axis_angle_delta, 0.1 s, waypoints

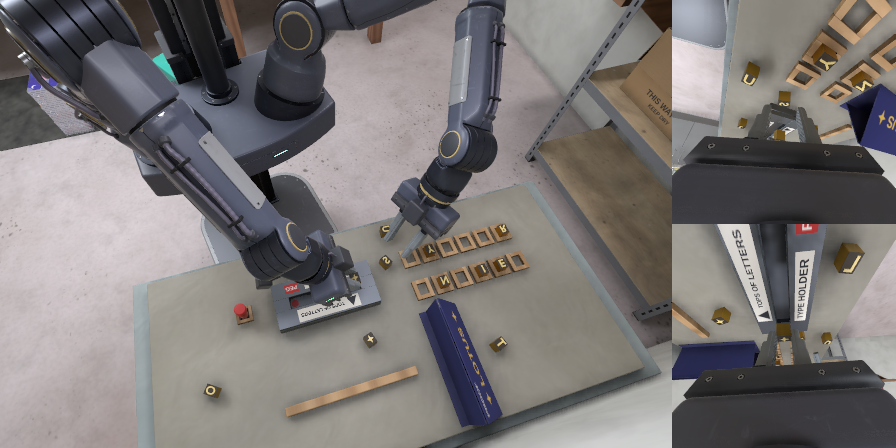R 528 49 85, 10 49 -86, -98 20 0, 20. L 508 168 77, 11 -50 -86, 98 21 0, 36. Base. Camera 726 -86 723, -43 23 -88, 47 88 0

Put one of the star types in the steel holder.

right position: 0.0 -0.1 -1.5; rotation: -0.52 0.57 -0.64 0.5; gripper: 0.0
left position: 0.3 -1.5 -2.9; rotation: 0.17 -0.02 0.99 0.6
base: 0.0 0.0 0.0
